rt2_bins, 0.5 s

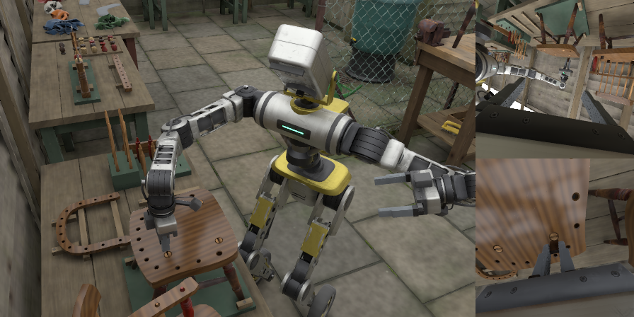R 581 -107 296, 3 -2 -100, 52 85 0, 17. L 254 328 474, 38 -86 -34, 91 41 0, 110. Base. Camera 1049 451 1089, -67 -47 -58, -59 81 3

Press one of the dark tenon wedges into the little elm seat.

0 128 128 124 128 128 128 254 128 128 128 128 128 128 0 128 128 128
